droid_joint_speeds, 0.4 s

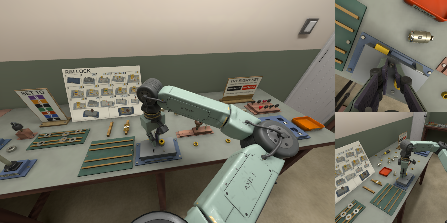R joints 66 97 -71 125 -73 101 -146, 595 -14 55, 0 1 -100, 47 -88 0, 14. Torso joints 547. Base. Camera 241 -14 489, 78 -13 -61, -16 -99 0

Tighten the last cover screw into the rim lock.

[0.01, 0.07, -0.04, 0.00, 0.03, -0.06, 0.51, 0.94, 0.000, 0.000, 0.000, 0.000]
